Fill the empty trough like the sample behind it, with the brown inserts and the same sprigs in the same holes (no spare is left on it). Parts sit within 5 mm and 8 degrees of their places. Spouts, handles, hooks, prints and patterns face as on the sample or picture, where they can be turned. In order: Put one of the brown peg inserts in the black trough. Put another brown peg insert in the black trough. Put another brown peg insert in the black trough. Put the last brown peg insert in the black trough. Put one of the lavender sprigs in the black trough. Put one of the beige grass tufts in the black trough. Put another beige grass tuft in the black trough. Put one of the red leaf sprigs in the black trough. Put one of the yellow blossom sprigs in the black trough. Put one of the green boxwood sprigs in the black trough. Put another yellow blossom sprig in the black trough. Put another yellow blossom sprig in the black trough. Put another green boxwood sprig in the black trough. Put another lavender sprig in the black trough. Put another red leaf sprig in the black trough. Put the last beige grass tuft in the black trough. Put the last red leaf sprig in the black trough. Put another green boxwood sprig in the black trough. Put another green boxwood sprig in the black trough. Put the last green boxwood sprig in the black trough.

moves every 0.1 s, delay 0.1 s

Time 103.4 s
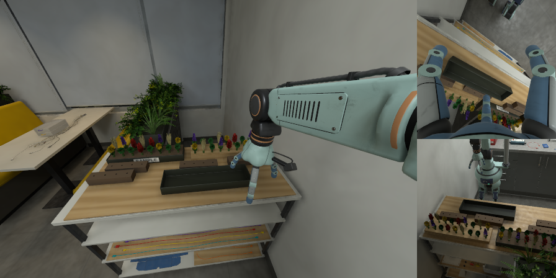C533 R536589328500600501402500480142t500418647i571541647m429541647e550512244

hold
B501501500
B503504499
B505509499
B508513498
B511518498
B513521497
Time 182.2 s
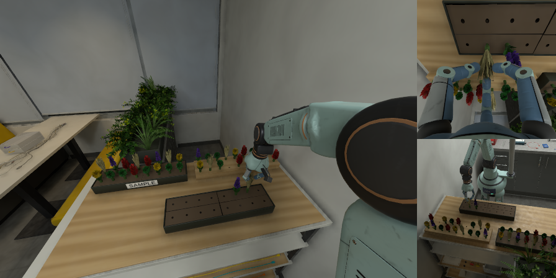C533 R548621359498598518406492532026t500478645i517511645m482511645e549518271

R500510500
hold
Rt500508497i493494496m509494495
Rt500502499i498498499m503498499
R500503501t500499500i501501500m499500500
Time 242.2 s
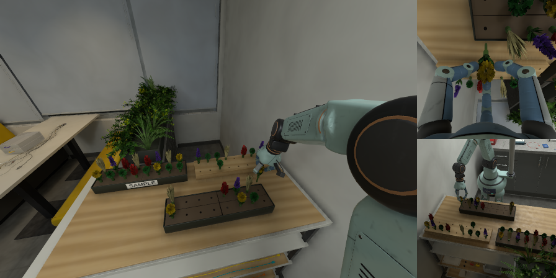C533 R561616366495595531406485531032t500475646i522512646m480512646e552518271

R502512494
R500509499
hold
hold
hold
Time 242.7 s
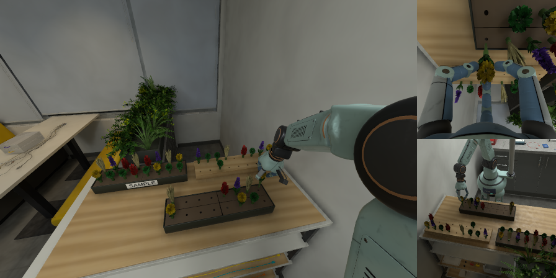C533 R562620363495595530406485531032t500475646i522512645m480512646e552518269

hold
R500501496
R500502491
R500505494
R500508501
R500509505
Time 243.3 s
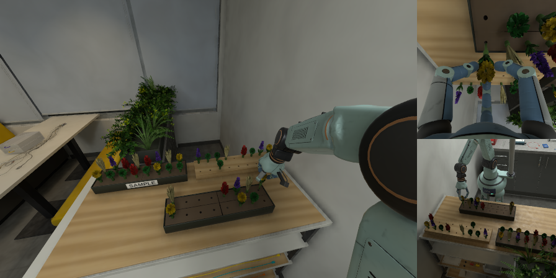C533 R562621361495595530406485531032t500475646i522512645m480512646e552517268

R499508505
R499507502
R500507499
hold
hold
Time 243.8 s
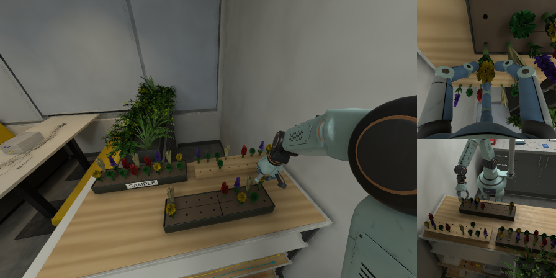C533 R562625362495595530406485531032t500476646i521512645m480512646e553518271

hold
R500506500t500508497i489494496m510495495
R500510500t500511496i486492494m514493493
R500515500i486492494
R500517500m514492494
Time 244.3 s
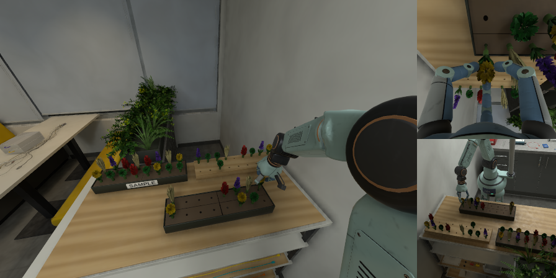C533 R562627362495595530406485531030t500476645i520512645m481512645e553519272

R500517500
R500514499
R500509500
Rt500507497i490495496m510494495
Rt500502499i497498499m504498499
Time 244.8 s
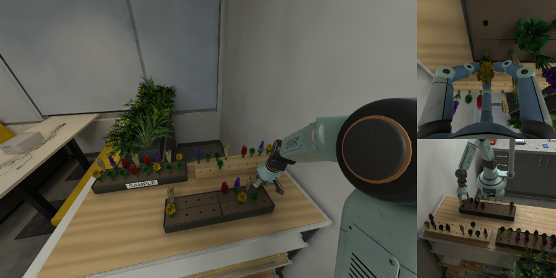C533 R562633362495595530406485531029t500477645i520511645m481511645e553520276

Rt500499500i501501500m499501500
Rt500497500i503502500m497502500
Rt500496500i504502500m496502500
hold
hold
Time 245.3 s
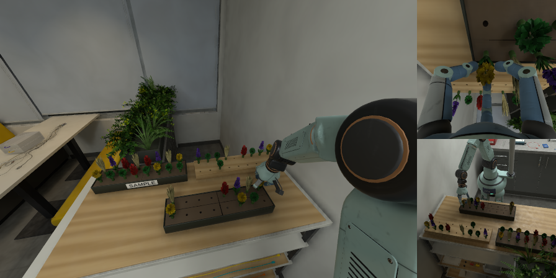C533 R562634362495595530406485531036t500474645i522513645m478514645e553520276

Rt500498501i502501501m497501501
Rt500498501i502501501
Rt500498501i502501501m497501501
Ri502501501
Rt500499500
Rt500499500
R500499500
R500491500
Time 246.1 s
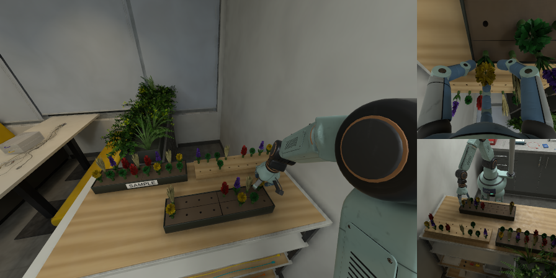C533 R562634362495595530406485531045t500469646i526515647m474515647e553520276

R500481500
R500467499
R498457501t500498500i502501500m498501500
R489459509499501500500
R479468519499503500500m498501500
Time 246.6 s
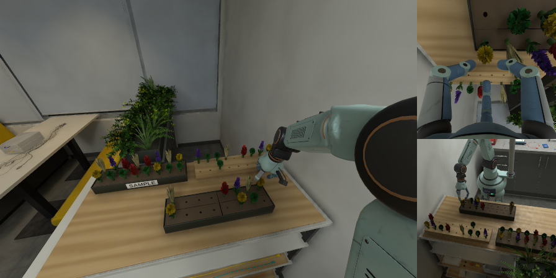C533 R561618363495595530406485531047t500468646i527516647m473516647e552517269

R470487528499504500500
R464505533499503500500
R462512535498503500500
R462513535499504500500
R462513534499504501500
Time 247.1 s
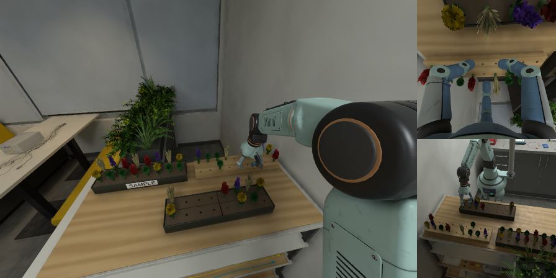C533 R543616379498596527408487538049t500467646i528516647m472516647e549522279

R462513534499504501500
R462513535499504500500
R462514534499504500500
R467514529500503500500
R474513523500502500500
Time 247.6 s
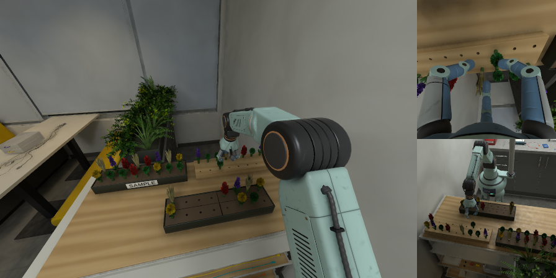C533 R523623397500597524411488545049t500467646i528516647m472516647e540536298

R484513514
R493512507
R498507502
hold
hold
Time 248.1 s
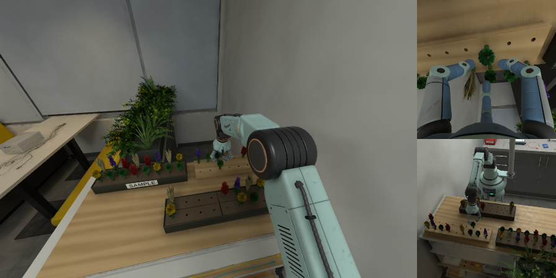C533 R516629402500597524412488546049t500467646i528516647m472516647e536544306

hold
hold
R500507500500501500500
R500513499
R500518499
R500520500t500504500i496498500m504498500
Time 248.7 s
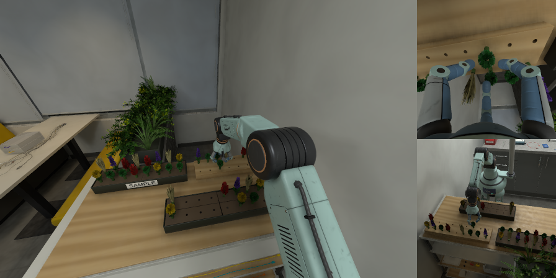C533 R516631402500597524412488547049t500467646i528516647m472516647e536545306

R500517500t500503500i495497499m504497499
R500511500t500503500i497498500m503498500
R500505500t500503499i496498499m504498499
R500502500t500499500i501500500m500501500
Rt500500501i501500500m500500501
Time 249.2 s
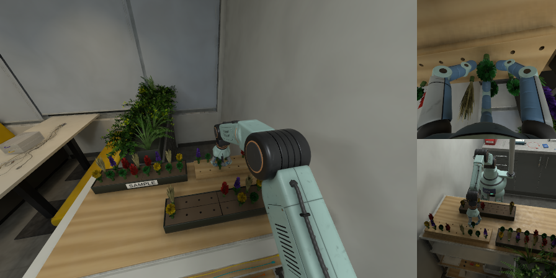C533 R516639402500597524412488547040t500471646i524514646m476514646e536547308

Rt500503501i497498501m503498501
hold
Rt500506500i496498500m505497500
Rt500502499i498499499m502499499
Rt500505498i494497497m506496497
